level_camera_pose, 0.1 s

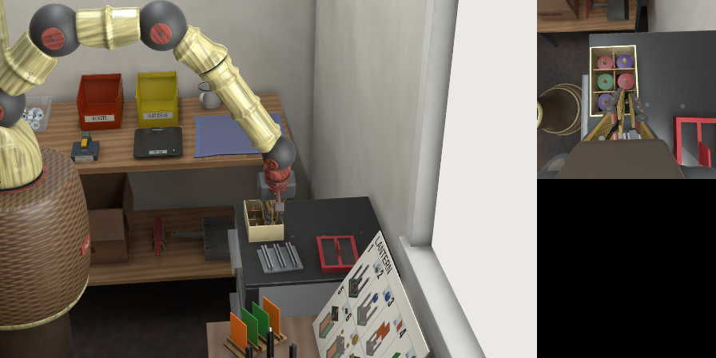R 12 1203 1920, -4 92 40, 99 -1 12, 8. Camera 1255, 0 49 87, 100 0 0
R503801730496592540599499512008

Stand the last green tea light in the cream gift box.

R503801730496592539599499512012
